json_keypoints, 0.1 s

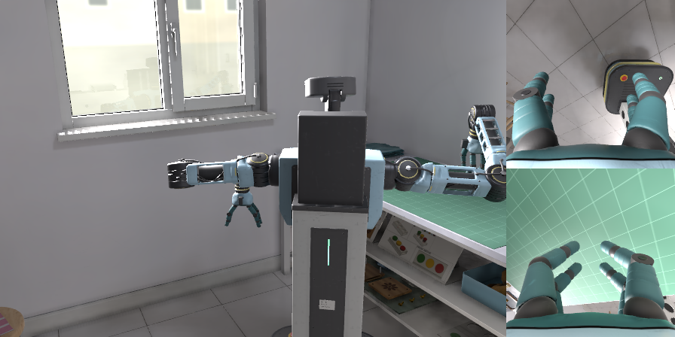R 366 -521 881, 22 0 -97, -97 -13 -22, 28, tips 19 -23 131, 19 21 131, -19 21 131, -19 -22 131. L 307 346 646, 0 -1 -100, 0 -100 1, 112, tips 19 66 131, 19 -66 131, -19 -66 131, -19 66 131. Base. Camera -1358 3 1365, 95 17 -28, 17 -99 -2
{"right": {"points": [338.9, -521.0, 998.3, 388.7, -517.8, 886.6, 342.7, -524.2, 876.0], "thumb": [18.6, -22.6, 131.3], "index": [18.6, 21.3, 130.9], "middle": [-18.6, 21.3, 130.9], "ring": [-18.6, -21.8, 130.9]}, "left": {"points": [307.6, 347.2, 766.0, 307.4, 280.2, 646.6, 307.0, 411.9, 645.4], "thumb": [18.6, 66.1, 131.1], "index": [18.6, -66.1, 131.0], "middle": [-18.6, -66.1, 131.0], "ring": [-18.6, 66.1, 131.0]}, "base": [0.0, 0.0, 0.000]}

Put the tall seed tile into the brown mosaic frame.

{"right": {"points": [322.5, -579.3, 990.9, 357.1, -572.0, 873.3, 310.2, -592.5, 869.5], "thumb": [18.6, -24.0, 131.6], "index": [18.6, 23.1, 131.5], "middle": [-18.6, 23.1, 131.5], "ring": [-18.6, -24.0, 131.5]}, "left": {"points": [266.2, 369.4, 706.8, 266.1, 303.5, 586.8, 266.1, 435.2, 586.8]}}
